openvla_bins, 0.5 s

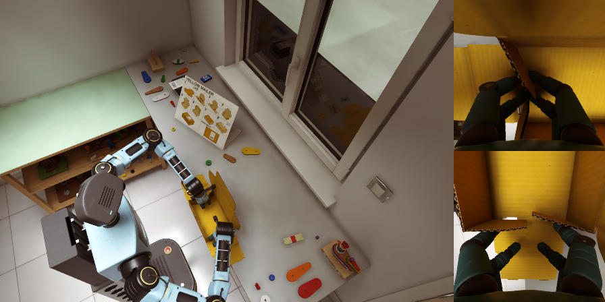R -27 432 1405, -8 43 90, 89 -38 26, 81, tips 16 -51 132, 19 46 134, -19 21 129, -19 -23 130. L -119 275 1540, 16 48 86, 44 74 -50, 0, tips 20 5 130, 19 -9 128, -19 -9 128, -19 6 127. Base. Camera 2197, 0 -56 -83

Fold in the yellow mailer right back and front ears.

115 106 141 116 133 125 148 127 128 127 128 132 126 128 138 128 128 118 129 128 128 129 128 128 128 0 128 128 128 128 128 128 128 128 128 128 128 128 128 128 128
